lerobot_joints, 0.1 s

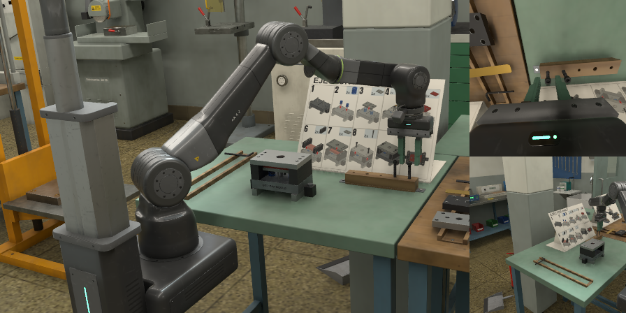R joints 32 59 45 0 77 -35, 605 -414 86, 0 0 -100, -5 100 1, 30. Torso joints 456. Base. Camera -932 -913 652, 78 54 -31, 55 -83 -8
{"j1.pos": 31.8, "j2.pos": 58.7, "j3.pos": 44.6, "j4.pos": 0.1, "j5.pos": 76.9, "j6.pos": -34.6, "grip.pos": 27, "t1.pos": 455.9, "forward.pos": 0.0, "left.pos": 0.0, "turn_left.pos": 0.0}

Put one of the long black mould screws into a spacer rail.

{"j1.pos": 31.7, "j2.pos": 58.5, "j3.pos": 45.0, "j4.pos": 0.1, "j5.pos": 76.3, "j6.pos": -34.6, "grip.pos": 0, "t1.pos": 455.9, "forward.pos": 0.1, "left.pos": 0.1, "turn_left.pos": 0.0}
